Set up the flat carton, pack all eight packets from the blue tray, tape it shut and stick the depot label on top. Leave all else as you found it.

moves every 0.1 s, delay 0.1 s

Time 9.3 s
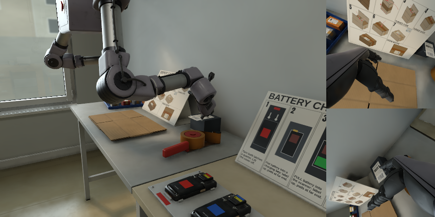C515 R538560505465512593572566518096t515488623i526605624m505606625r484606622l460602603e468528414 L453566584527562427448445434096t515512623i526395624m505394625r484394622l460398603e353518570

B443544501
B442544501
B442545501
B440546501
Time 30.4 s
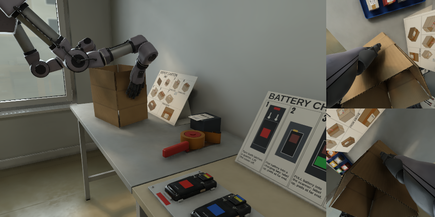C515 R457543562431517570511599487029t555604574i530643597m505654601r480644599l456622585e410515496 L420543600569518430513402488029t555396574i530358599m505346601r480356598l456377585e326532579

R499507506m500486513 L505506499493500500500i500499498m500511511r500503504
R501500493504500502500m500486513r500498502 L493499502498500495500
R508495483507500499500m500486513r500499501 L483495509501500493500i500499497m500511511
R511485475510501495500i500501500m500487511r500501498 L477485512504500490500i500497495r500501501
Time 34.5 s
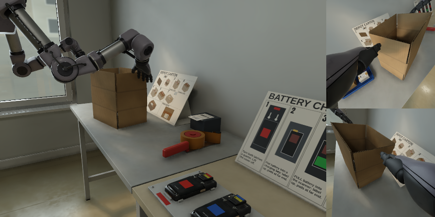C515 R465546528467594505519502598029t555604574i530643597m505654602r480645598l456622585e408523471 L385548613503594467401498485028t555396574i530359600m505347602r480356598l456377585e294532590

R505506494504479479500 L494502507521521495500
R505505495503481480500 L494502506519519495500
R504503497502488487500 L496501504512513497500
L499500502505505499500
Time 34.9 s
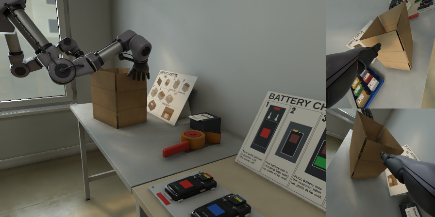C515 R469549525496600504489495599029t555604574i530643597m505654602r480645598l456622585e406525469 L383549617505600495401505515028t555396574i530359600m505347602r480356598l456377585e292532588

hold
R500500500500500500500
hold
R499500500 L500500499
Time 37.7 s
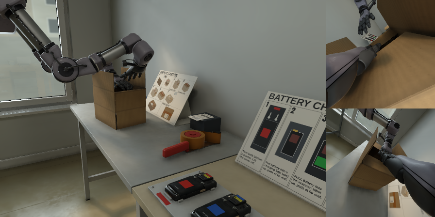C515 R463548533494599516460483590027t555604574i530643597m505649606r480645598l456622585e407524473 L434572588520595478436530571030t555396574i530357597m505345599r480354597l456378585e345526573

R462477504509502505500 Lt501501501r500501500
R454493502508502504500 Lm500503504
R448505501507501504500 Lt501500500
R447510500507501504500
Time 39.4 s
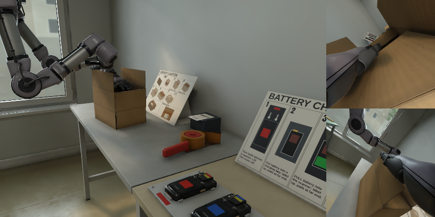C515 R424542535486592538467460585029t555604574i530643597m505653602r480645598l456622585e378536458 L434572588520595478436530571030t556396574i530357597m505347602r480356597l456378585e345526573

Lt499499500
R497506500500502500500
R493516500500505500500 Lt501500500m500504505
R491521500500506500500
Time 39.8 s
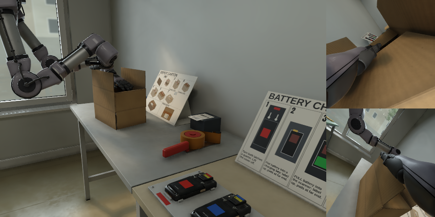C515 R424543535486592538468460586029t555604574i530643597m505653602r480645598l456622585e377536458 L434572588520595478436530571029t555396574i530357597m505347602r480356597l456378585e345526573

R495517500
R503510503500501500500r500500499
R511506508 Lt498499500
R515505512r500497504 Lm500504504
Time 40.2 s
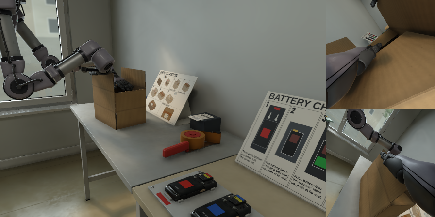C515 R422549536488591539472459587029t555604574i530643597m505653602r479648593l456622585e371537458 L434572588520595478436530571030t557397574i530357597m505347602r480356597l456378585e345526573

R516505514r501496505 Lt498499500
R516508514r501495506
R516511513500501499500r501495506
R516514513501501496500 Lm500503503
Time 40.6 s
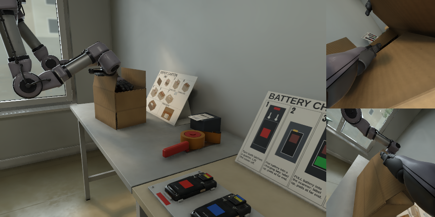C515 R429551541488591540472458586030t555604574i530643597m505654601r480648593l456622585e376536464 L434572588520595478436530570029t555396574i530357597m505347603r480356597l456378585e345526573

R516517513503501494500
R513516510503501494500m500498502 L496496501498500504500
Rr501495506 L492485502493498509500t501501500
Rm500496504r501495507 L490475503490497514500m500502502
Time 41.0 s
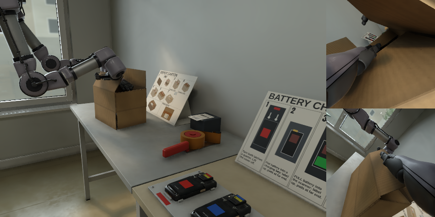C515 R435556546494589546468455583030t555604574i530643597m505656599r480648593l456622585e378536468 L434572588518596477435529570028t555396574i530357597m505348603r480356597l456378585e345526574

Rr501494508 L489472504489496516500
Rr501493509 L489469504488496516500
Rr501492510 L487467506489495515500m500499499
Rm500496504r501492510 L484462509492492511500m500498498
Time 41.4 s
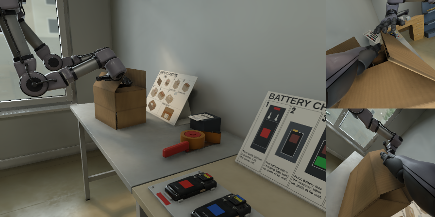C515 R436556547495588547468454583030t555604574i530643597m505655600r479648593l456622585e378536468 L429561588501593463426526562028t556396574i530357597m505349605r480356597l456378585e347524578

Rm500496505r501492510 L480457514498488503500m500497497
R499505499m500497504r501491510 L478457516503485496500m500498498
Rr501491510 L480461517505484492500
Rm500497504 L489473518506484491500
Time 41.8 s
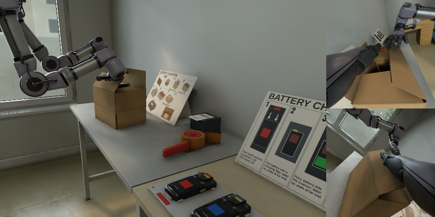C515 R436556547495588547468454583029t555604574i530643597m505653602r480647595l456622585e378536468 L422544594502591459416523549030t556397574i530357597m505347602r480356597l456378585e339527581

Rr501492509 L502489520507484491500
Rr501491509 L513504519508484491500
L518512519508484491500
Rm500497503 L519514519508484491500
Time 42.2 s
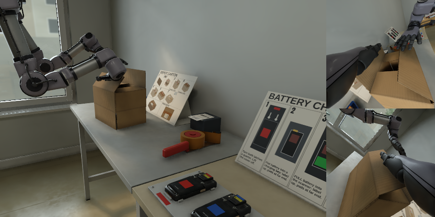C515 R436556547495588547469454583029t555604574i530643597m505653602r480646597l456622585e378536468 L423538602521593471410530531030t556397574i530357597m505347602r480356597l456378585e332530581

Rr501491508 L520515520508484491500
L517512515507487492500
Rr501492508 L509508508
Rr501491509
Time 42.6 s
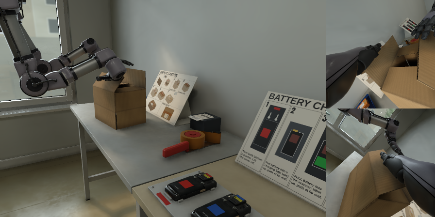C515 R436556547495588547469454583029t555604574i530643597m505653602r480643598l456622585e378536468 L431543610537592486409539515030t556397574i530357597m505347602r480356597l456378585e331532575

hold
Rr501491509
L499506500
Rr501492508 L499515500
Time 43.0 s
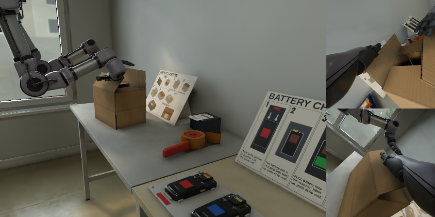C515 R436556547495588547469454583029t555604574i530643597m505653602r480643599l456622585e378536468 L432544611538592488409540515030t556397574i530357597m505347602r480356597l456378585e331532574

L499519499
L498517498
Rr501493508 L495510495499500501500
L488507490498500504500
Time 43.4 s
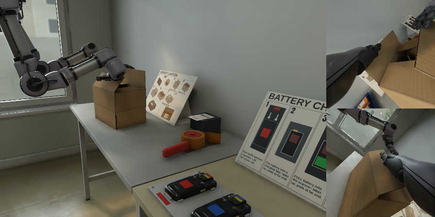C515 R436556547495588547468454583029t555604574i530643597m505653602r480643599l456622585e378536468 L432549611539591488410540514031t556397574i531355594m505347602r480356597l456378585e330532574

Rr501494507 L483505486497500505500
Rr501494506 L481506484496500506500
Rm500498502 L480508484496500506500
Rr501495506 L481510485497501506500i499505506
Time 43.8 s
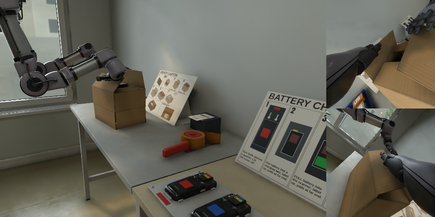C515 R436556547495588546468455583029t555604574i530643597m505652603r480643599l456622585e378536468 L426550605534592483408536512032t556397574i531353591m505347602r480356597l456378585e326534570

Rm500499502r501496505 L482512485497501507500
Rr501496505 L482514486497501507500i499506508
R501505499498501499500m500499501r501492508 L483516486496501507500i499507509
R503508502500501498500m500496504 L484518488497501507500i499508510
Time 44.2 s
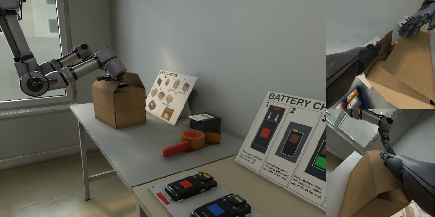C515 R436556547495589546468455583029t555604574i530643597m505653603r480645598l456622585e378536468 L419553600529593479406532510033t556397574i531352590m505346601r480356597l456378585e322535566

R507513504501501497500 L485519489497501506500i499509511m500501501
R509517506502501495500m500499501r501495505 L487518490i499508510
R510519507502501495500 L489519492501500502500i499508509
R509519506r500496503 L492520493503500499500i499509510
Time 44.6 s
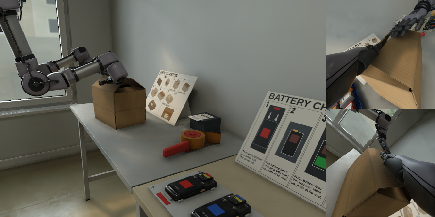C515 R439561550500587550466453582029t555604574i530643597m505653602r480642601l456622585e379536469 L414559596525594476405528510031t556397574i531355594m505347602r480356597l456378585e318536563

R506518504498501501500r500497502 L494524495506500495500i499510511
R503517502494500506500r500498501 L496526498509500492500i499510511
R501516500492500509500r500501500 L498527499510500490500
R499516498490501511500m500496504r500501500 L500526501510500490500
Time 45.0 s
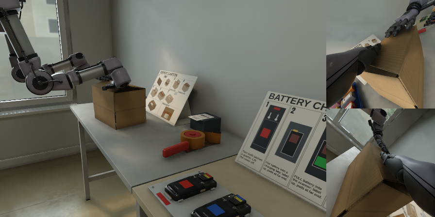C515 R441567551496588547467454583030t555604574i530643597m505655600r480641601l456622585e381535472 L413567595535592484408537512029t556397574i530358598m505347602r480356597l456378585e313537559

R498507497491501509500m500495505r500501499 L499521501508500492500t502500500
R498491497r500499500 L499513501i499507507
R498477490i500499501m500496504r500500499 L498509500502501501500t501500500i499507507
R497472479499500500500m500501500r500502498 Li499507507
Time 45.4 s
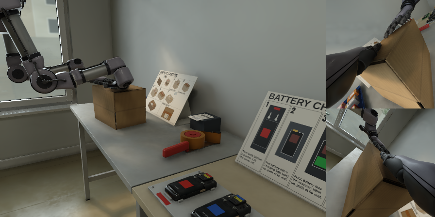C515 R440567550488591540472459587028t555604574i530643597m505651604r480642600l456622585e384534475 L415571596545589492412546515029t557396574i530358598m505347602r480355597l456378585e308537557

R496472465m500502498 Lt499500500
R495472456m500502498r500502498 Li499506506
R495478462 Lt499500501
R497489479m500501499
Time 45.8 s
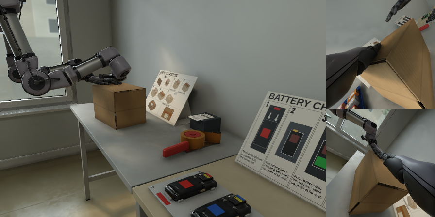C515 R439555536489592539472460587029t555604574i530643597m505652603r480644598l456622585e384534461 L415571596545589491412546516029t556396574i530357598m505346602r480355597l456378585e308537557

R498497495 Lr500501502
L497507499r500501502
Li499506506
Rt503498501i500499501 Lr500500501
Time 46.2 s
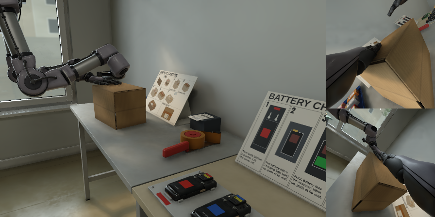C515 R439554533488591539472459587029t555604574i530643597m505653602r480645597l456622585e385533454 L415571596545589492412546516029t556396575i530357598m505346601r480355597l456378585e308537557

Rt519481511i499491510m500494506r500498503
Rt522453530i498480519m500481515r501489510l501497504 Lt500500499
Rt501424544i497470522m500466520r502481516l502492509 Lm500501502
Rt457409541i497471518m500466515r503470519l503485514 Li499506506
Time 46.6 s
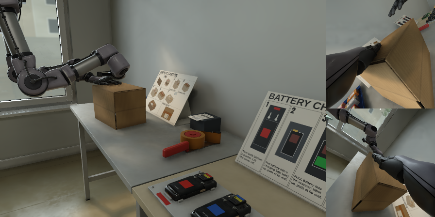C515 R439554533488591539472459587044t576576592i529630610m505641612r481638604l456621587e385533454 L415571596545589492412545516029t555396574i530357597m505346601r480355597l456378585e308537557

Rt445428523m500472509l504484514 Lt500500501r500501500
Rt453457505r502484507 Lt501500501m500499500
Rt478480497r501491503 Lt499500501m500501501
Rt489492497l501497502 Lt500500501r500501501
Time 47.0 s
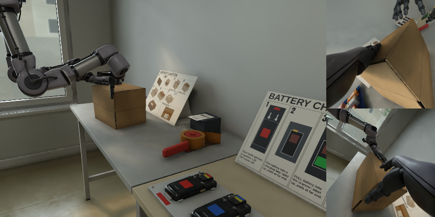C515 R439554533488591539472459587096t522493625i526606624m505608625r483611620l460604602e385533454 L415571596545589492412545516030t556396574i530357597m505345601r480355597l456378585e308537557

Rm500499500 Lt498500500m500502502r500502502
R511497498497505502500t497506501i500496501m500496500r500495501l501497502 Lt499500500m500502502
R531492495492515505500t499510501i499493501m500492500r501492501l501495503 Lt501500500m500501500
R546488492489522508500t500513501i499491501m500490500r501490500l502493504 Lt501500500
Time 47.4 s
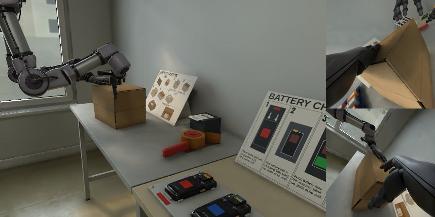C515 R442553532488592537477461589096t515491624i526603625m505605625r484605622l460601604e386533454 L415571596545589492412546516028t553396575i530358598m505347603r480356597l456378585e308537557

R549488489488526509500t500512500i499492499m500489500r501489500l502492504 Lt502500500i499505505
R546491486489526509500t500511500m500489500r501489500l502491504 Lt502501500m500500499
R544494484490527508500t500511500i500495499m500489500r501489500l502491503 Lm500500499
R542497482491527508500i499493500m500489500r501489500l502490501 Lt501501500m500500499
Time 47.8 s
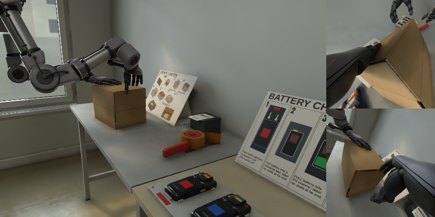C515 R461549527487596526514476596070t515506624i525592625m505591625r485591622l463591608e396529456 L415571596545589492413546516029t556396574i530358597m505347603r480356597l456378585e308537557

R540499479492528509500t500507500i499491500m500489500r501489500l502490500 Lt499500500m500500498
R537501476493527509500t500505500i499489500m500495500r500495500l501497500 Lt499499500m500500498
R536503475494527508500i500496500m500495500r500495500l501497500 Lm500499497r500501502
R535505472494528508500i500495500l501497500 Lt501500500m500498495
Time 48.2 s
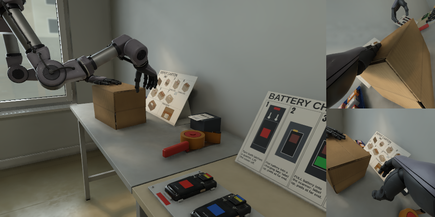C515 R478548519483596522552490585051t515515624i524581625m505580625r486580622l465581609e402526455 L415571596545589492413546516029t555396574i530358597m505347602r480356597l456378585e308537557

R533507470494528507500t500502500i500498500m500498500 Lt501501500m500498496
R530509467494528507500t500511499i499493499m500497499l500499500 Lt502501500i499505506m500497493
R529511465494529507500t500501500i500498500m500499500 Lm500500501
R527512463495529506500 Li499505506m500502504
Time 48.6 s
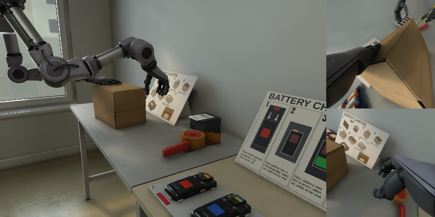C515 R491551507481596521581503559041t515521624i523576625m505577625r486578622l465578609e407523453 L415571596545589492412545516030t554396574i530357597m505344597r480355597l456378585e308537557

R524513461495529506500 Lm500502504
R522515457495529505500t500497500i500501500 Lt503501500i499505505m500502503
R520516456495529505500
R517518453494529504500
